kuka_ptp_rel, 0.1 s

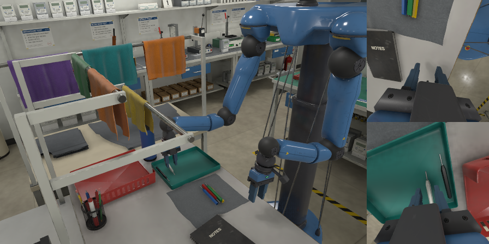R joints 11 17 86 0 -103 -91, 527 -302 52, -1 0 -100, 99 -17 -1, 33. L joints -15 -9 122 -2 -102 -79, 395 139 82, 18 -1 -98, -98 6 -18, 41. Torso joints 675. Base. Camera 1057 674 834, -48 -76 -45, -83 56 -5

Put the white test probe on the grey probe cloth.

R: PTP_REL {A1 0.34, A2 0.31, A3 -1.00, A4 -0.20, A5 0.56, A6 -0.26}
